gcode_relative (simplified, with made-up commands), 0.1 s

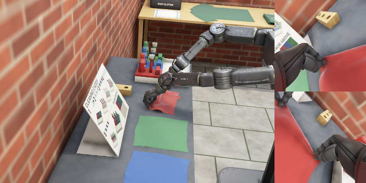R 658 -142 25, 0 0 -100, 100 0 0, 0, tips 12 29 106, 20 39 105, 6 42 106, -9 36 47, -18 35 43. L 719 53 23, 0 0 -100, -100 0 0, 0, tips 11 -38 100, 19 -34 102, 5 -47 104, -8 -36 47, -18 -35 43. Base. Camera 637 1603 996, 9 -86 -50, -99 -13 4

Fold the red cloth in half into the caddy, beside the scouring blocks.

T1 M100 (thumb) -1.1 -5.5 3.4
T1 M100 (index) 1.9 4.9 2.3
T1 M100 (middle) 1.0 5.1 2.6
T2 M100 (thumb) -0.9 4.7 2.9
T2 M100 (index) 1.8 -3.8 2.2
T2 M100 (middle) 0.2 -3.4 0.7
